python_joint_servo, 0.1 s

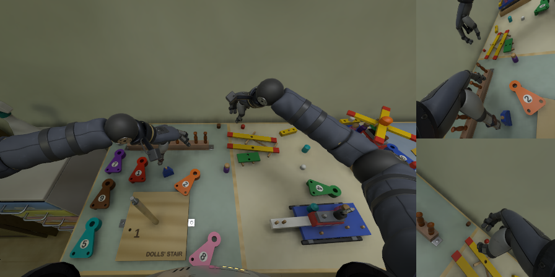R joints 57 34 -58 97 43 -70 42, 618 -109 150, 3 11 -99, 97 22 5, 36, tips 14 22 124, 24 72 125, 7 72 126, -9 41 66, -21 40 59. L joints 68 55 -84 123 57 -52 27, 460 120 123, 0 -1 -100, -70 72 -1, 96, tips 15 12 123, 24 -106 124, 6 -106 126, -10 -40 66, -21 -39 59. Torso joints 676. Base. Head 0 52. Camera 126 0 621, 62 0 -78, 0 -100 0
right.servo_j([0.990, 0.594, -1.005, 1.693, 0.744, -1.214, 0.737])
right.gripper.move(0.036)
right.move_thumb(0.014, 0.022, 0.124)
right.move_index(0.024, 0.072, 0.125)
right.move_middle(0.007, 0.072, 0.126)
right.move_ring(-0.009, 0.041, 0.066)
right.move_little(-0.021, 0.040, 0.059)
left.servo_j([1.184, 0.963, -1.460, 2.140, 0.995, -0.914, 0.478])
left.gripper.move(0.096)
left.move_thumb(0.015, 0.012, 0.123)
left.move_index(0.024, -0.106, 0.124)
left.move_middle(0.006, -0.106, 0.126)
left.move_ring(-0.010, -0.040, 0.066)
left.move_little(-0.021, -0.039, 0.059)
torso.move(0.676)
base.move(0.000, 0.000, 0.000)
head.move(0.000, 0.899)

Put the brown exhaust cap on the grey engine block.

right.servo_j([0.948, 0.499, -1.009, 1.651, 0.521, -1.301, 1.024])
right.move_thumb(0.015, 0.022, 0.124)
right.move_index(0.023, 0.072, 0.125)
right.move_middle(0.007, 0.071, 0.125)
left.gripper.move(0.095)
left.move_thumb(0.015, 0.013, 0.123)
left.move_middle(0.006, -0.106, 0.125)
head.move(-0.002, 0.896)
